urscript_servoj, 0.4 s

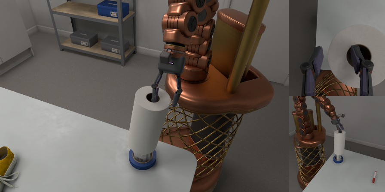R joints -41 -3 -5 32 29 10 152, 369 326 1097, 35 42 -84, 76 -65 -1, 50. Torso joints 575. Camera 613 760 1534, -29 -70 -65, -93 37 1
servoj([-0.7148, -0.0442, -0.0860, 0.5562, 0.5040, 0.1731, 2.6553])
rq_move(122)
set_torso([0.575])

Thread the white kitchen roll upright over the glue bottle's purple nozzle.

servoj([-0.6689, -0.0624, -0.1071, 0.5294, 0.5139, 0.2296, 2.6660])
rq_move(16)
